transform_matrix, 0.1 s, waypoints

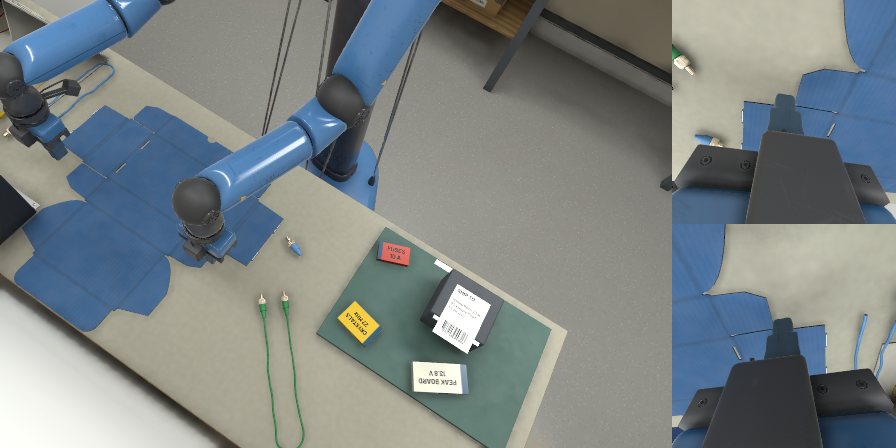R 623 -247 876, 0 0 -100, 12 -99 0, 0. L 574 154 876, 0 0 -100, 13 -99 0, 0. Base. Camera 758 468 1754, -41 -18 -89, -62 77 13
right matrix: 0.992 0.124 -0.003 0.623 0.124 -0.992 -0.004 -0.247 -0.003 0.003 -1.000 0.876; gripper: 0.000
left matrix: 0.992 0.127 -0.001 0.574 0.127 -0.992 0.004 0.154 0.000 -0.004 -1.000 0.876; gripper: 0.000
base: 0.000 0.000 0.000

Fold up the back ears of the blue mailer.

right matrix: 0.992 0.125 0.003 0.622 0.125 -0.992 -0.005 -0.243 0.002 0.005 -1.000 0.829
left matrix: 0.993 0.117 0.000 0.575 0.117 -0.993 0.003 0.149 0.000 -0.003 -1.000 0.828
